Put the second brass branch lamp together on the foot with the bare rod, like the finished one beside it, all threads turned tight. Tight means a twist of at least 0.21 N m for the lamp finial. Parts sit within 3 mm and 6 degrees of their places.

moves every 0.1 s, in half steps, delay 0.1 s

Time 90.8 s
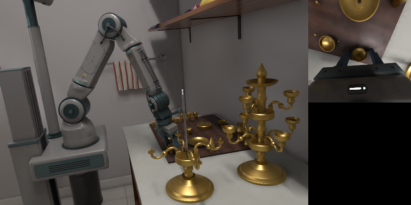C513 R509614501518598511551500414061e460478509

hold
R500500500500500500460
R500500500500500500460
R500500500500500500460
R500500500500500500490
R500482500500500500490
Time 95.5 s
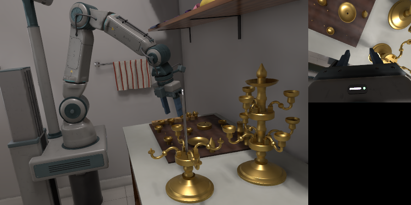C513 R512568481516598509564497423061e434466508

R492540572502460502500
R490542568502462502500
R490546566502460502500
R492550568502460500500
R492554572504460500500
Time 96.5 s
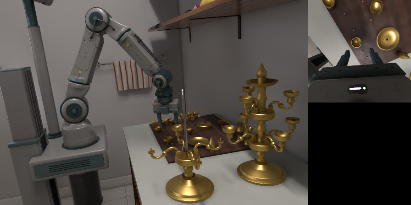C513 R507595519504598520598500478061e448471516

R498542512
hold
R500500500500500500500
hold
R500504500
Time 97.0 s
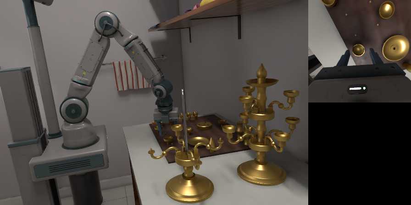C513 R506605523504598521599500484061e454475517

R498520502
R494538506
R494544508
R498538504
R500522500
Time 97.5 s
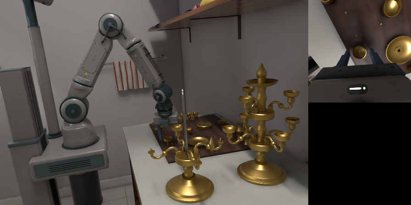C513 R505611524503598520599500484061e459477517

hold
hold
hold
R500500500500500500460
R500500500500500500460
R500500500500500500460
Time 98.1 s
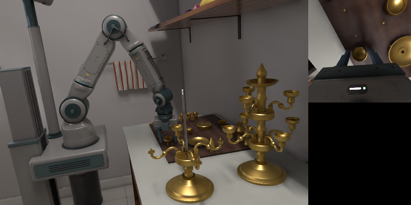C513 R505614524503598520599500484061e461479516

hold
hold
R500500500500500500460
R500494500500500500490
R500468500500500500490
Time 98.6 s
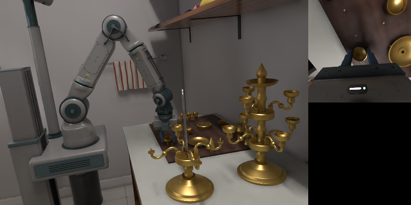C513 R505613524503598520599500484042e461479516

R498438494500500500490
R494416470
R490410444
R486414422
R484422412500502500500
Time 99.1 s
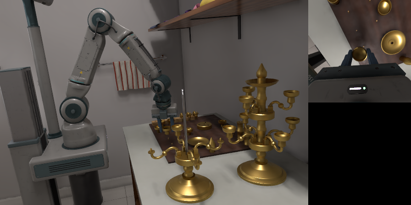C513 R504594515504598521599500484042e445470513

R484430406
R484436402500502500500
R484440400
R481442398500502500500
R481446396
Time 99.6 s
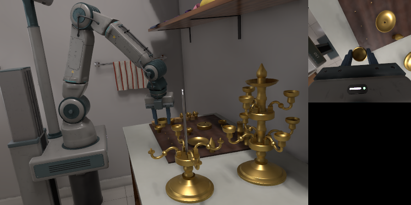C513 R500578490504598521598499482042e434466506

R481450396
R481456394
R479462390e512504484
R479476388
R479488388
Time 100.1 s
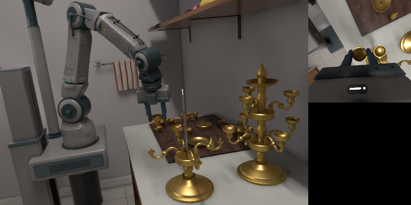C513 R495567463505598521598499481042e435466501

R479500384
R479506386
R484514402
R488516424
R492512456
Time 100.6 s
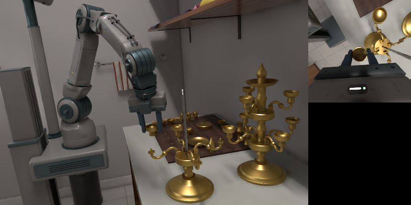C513 R491569438504598522598500481042e444471492

hold
hold
hold
hold
R494512482500500496500
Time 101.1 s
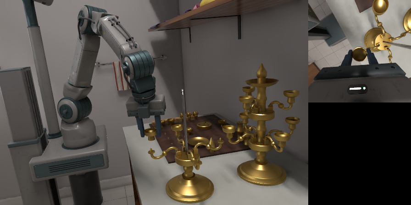C513 R490570435505598521598499481042e446473489

R490524470500500492500
R492526472500500492500
R498520490
R500514500
R500516502
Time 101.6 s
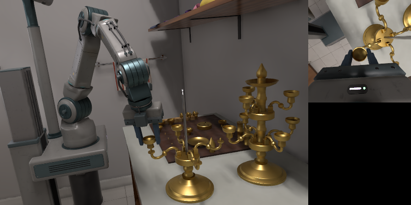C513 R489575431509597521598495481042e448474485

R500518500
R502518500
R502510500
hold
hold
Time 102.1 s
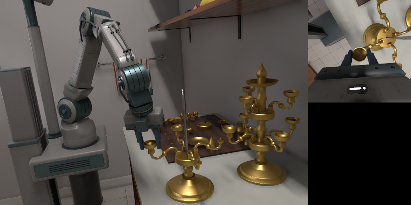C513 R489578430509597521598495481042e449475485

R500500500500500500519
hold
hold
hold
R500496500
R498468498
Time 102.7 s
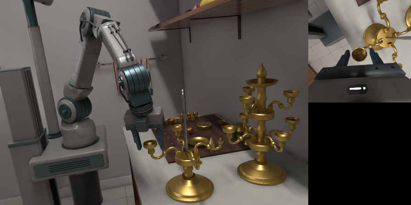C513 R489578430509597521598495481061e449475484

R498438500500502500500
R508420526
R522426560500502502500
R536450590500504502500
R541476604500506502500
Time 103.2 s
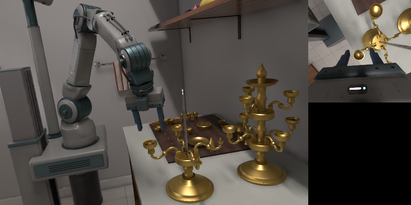C513 R493562440509597521598496479061e440469493

R543494610500506502500
R545504612500506502500
R545512612502508502500
R543520610502508504500
R543526610500508504500
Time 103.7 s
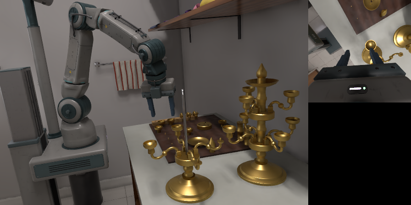C513 R504563468508598520596498473061e435466502

R543530608500508502500e512502532
R543534608500508502500
R543538606
R543542604500504500500
R541546604502504500500
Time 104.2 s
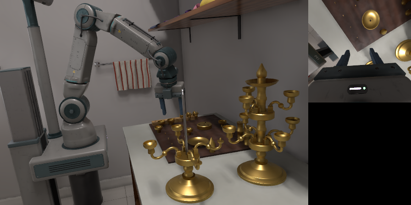C513 R514573496507598519595500468061e440468510

R541546604
R541546604
R541546604
R539546604
R541548602
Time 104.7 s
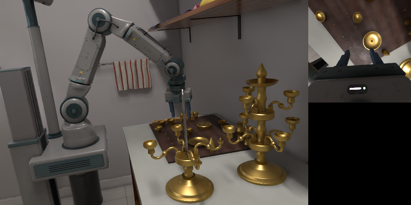C513 R524585522507598519594500467061e451473518

R540550600
R538556600e548540554
R534560592
R526566568
R516562538
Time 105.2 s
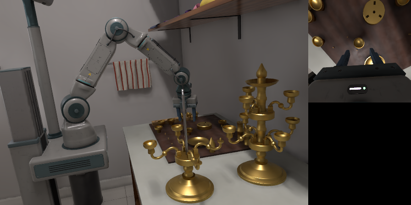C513 R533599545507598519594500467061e463483531

R506540514
R502514504
hold
hold
hold
hold
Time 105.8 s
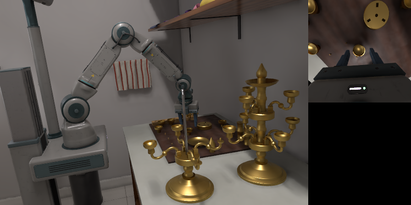C513 R534604547507598519594500467061e466486532

R498522502
R496544506
R498550506
R500538502
R500520500
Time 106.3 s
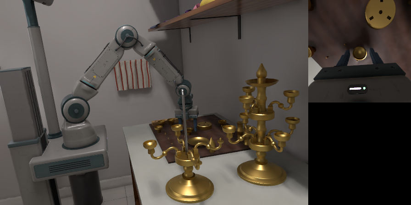C513 R533612548507598519594500467061e470489532

hold
R500500500
hold
R500500500500500500460
R500500500500500500460
R500500500500500500460
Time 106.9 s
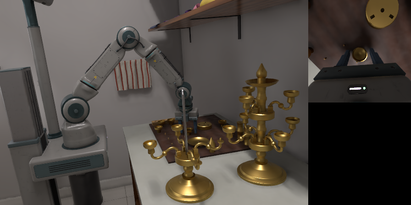C513 R533614548507598519594500467043e471490532

R500500500500500500490
R500494498500500500490
R500468498500500500490
R496440492
R484422468
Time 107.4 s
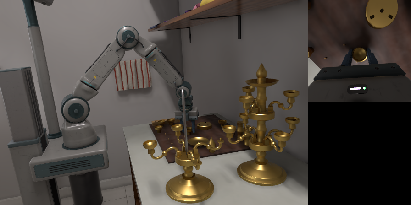C513 R533612548507598519594500467042e470489532

R472424440e448450470
R464434414e448452460
R458448406
R456458400
R454464398
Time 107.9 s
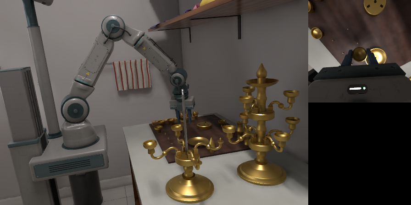C513 R525593530507598520594500467042e455476521

R453466396
R453468398
R453468398
R453470398
R453468396
